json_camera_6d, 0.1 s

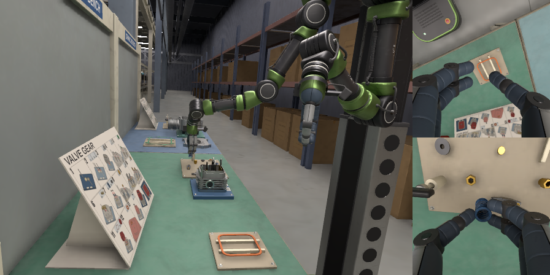R -83 67 1435, -6 98 19, 31 20 -93, 14, tips 0 -16 145, 12 16 147, -12 15 147. L 249 2 675, -6 98 19, -38 15 -91, 20, tips 0 19 145, 12 -18 146, -12 -18 147. Base. Camera 437, 6 -98 -19
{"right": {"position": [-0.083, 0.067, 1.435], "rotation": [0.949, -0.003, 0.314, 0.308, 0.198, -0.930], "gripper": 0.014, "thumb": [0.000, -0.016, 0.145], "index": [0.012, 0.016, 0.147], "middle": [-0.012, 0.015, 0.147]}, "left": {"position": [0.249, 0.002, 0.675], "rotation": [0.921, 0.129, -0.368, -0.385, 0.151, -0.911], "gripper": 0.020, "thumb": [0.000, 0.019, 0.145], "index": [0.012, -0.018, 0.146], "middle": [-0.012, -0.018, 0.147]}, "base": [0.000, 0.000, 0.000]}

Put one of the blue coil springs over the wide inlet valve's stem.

{"right": {"position": [-0.061, 0.054, 1.357], "rotation": [0.944, -0.007, 0.330, 0.325, 0.198, -0.925], "gripper": 0.001, "thumb": [0.000, -0.012, 0.144], "index": [0.012, 0.013, 0.146], "middle": [-0.012, 0.012, 0.146]}, "left": {"position": [0.249, 0.002, 0.675], "rotation": [0.921, 0.131, -0.367, -0.385, 0.151, -0.911], "gripper": 0.020, "thumb": [0.000, 0.019, 0.146], "index": [0.012, -0.018, 0.146], "middle": [-0.012, -0.018, 0.147]}, "base": [0.000, 0.000, 0.000]}
